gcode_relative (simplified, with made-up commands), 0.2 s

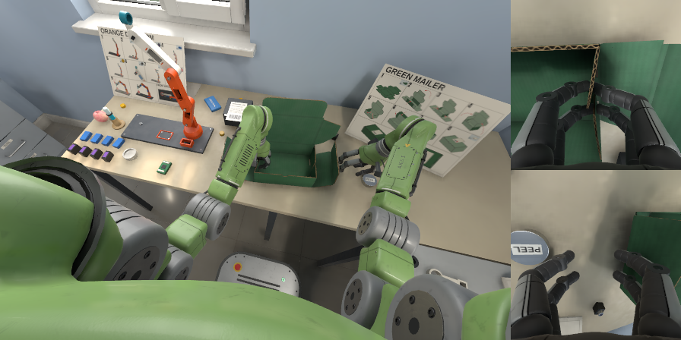R 562 -251 56, 3 32 -95, -16 94 31, 57, tips 19 -39 146, 18 35 146, -18 35 146, -18 -35 147. L 512 108 35, 2 -1 -100, -7 100 -1, 0, tips 18 -1 138, 18 -14 143, -18 -7 139, -18 7 138. Base. Camera 96 14 726, 48 12 -87, 24 -97 0

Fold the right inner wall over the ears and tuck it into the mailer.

T1 G91 G1 X-2.8 Y21.6 Z-21.3 A-3.8 B-0.6 C-0.2 S60.0
T1 M100 (thumb) 0.0 -4.1 0.0
T1 M100 (index) 0.0 6.7 -0.3
T1 M100 (middle) 0.0 6.7 -0.3
T1 M100 (ring) 0.0 -6.7 -0.3
T2 G91 G1 X0.0 Y-0.3 Z0.1
